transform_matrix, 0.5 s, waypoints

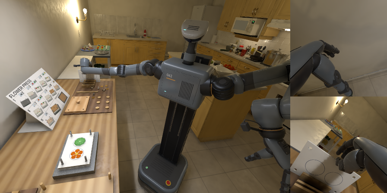R 81 -957 1013, -28 -29 -91, -64 -65 41, 12, tips 21 57 116, 27 85 124, 6 85 125, -13 40 66. L 379 443 1116, -1 0 -100, -50 -87 1, 96, tips 17 13 122, 29 -106 123, 6 -107 125, -18 -107 121. Camera 839 223 1548, -72 -45 -53, -57 82 8
right matrix: 0.716 -0.638 -0.285 0.081 -0.698 -0.654 -0.292 -0.957 0.000 0.408 -0.913 1.013; gripper: 0.012; thumb: 0.021 0.057 0.116; index: 0.027 0.085 0.124; middle: 0.006 0.085 0.125; ring: -0.013 0.040 0.066
left matrix: 0.865 -0.502 -0.009 0.379 -0.502 -0.865 -0.004 0.443 -0.006 0.008 -1.000 1.116; gripper: 0.096; thumb: 0.017 0.013 0.122; index: 0.029 -0.106 0.123; middle: 0.006 -0.107 0.125; ring: -0.018 -0.107 0.121

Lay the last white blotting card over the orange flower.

right matrix: 0.716 -0.638 -0.284 0.078 -0.698 -0.654 -0.292 -0.960 0.001 0.407 -0.913 0.992; gripper: 0.011; ring: -0.013 0.040 0.067
left matrix: 0.865 -0.501 -0.009 0.379 -0.502 -0.865 -0.004 0.443 -0.006 0.008 -1.000 1.116
